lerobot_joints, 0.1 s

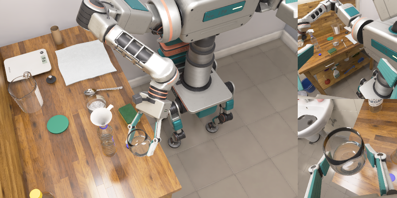R joints -12 123 19 113 -133 88 79, 577 -590 1097, 45 -54 -71, -85 -51 -16, 80. L joints 86 21 -23 94 -85 114 -80, 400 71 1340, -45 -84 -31, -78 54 -32, 144. Torso joints 239. Camera 1026 -745 2018, -54 23 -81, 40 92 -1
{"right_j1.pos": -11.5, "right_j2.pos": 122.6, "right_j3.pos": 18.9, "right_j4.pos": 112.8, "right_j5.pos": -133.3, "right_j6.pos": 88.2, "right_j7.pos": 78.7, "right_grip.pos": 55, "left_j1.pos": 85.9, "left_j2.pos": 21.4, "left_j3.pos": -23.0, "left_j4.pos": 94.0, "left_j5.pos": -84.7, "left_j6.pos": 114.1, "left_j7.pos": -79.9, "left_grip.pos": 100, "t1.pos": 239.1}

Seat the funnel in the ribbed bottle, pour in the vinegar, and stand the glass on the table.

{"right_j1.pos": -1.7, "right_j2.pos": 115.6, "right_j3.pos": 18.1, "right_j4.pos": 111.4, "right_j5.pos": -127.2, "right_j6.pos": 90.9, "right_j7.pos": 74.6, "right_grip.pos": 48, "left_j1.pos": 85.9, "left_j2.pos": 21.4, "left_j3.pos": -23.1, "left_j4.pos": 94.1, "left_j5.pos": -84.8, "left_j6.pos": 114.1, "left_j7.pos": -79.9, "left_grip.pos": 100, "t1.pos": 239.2}
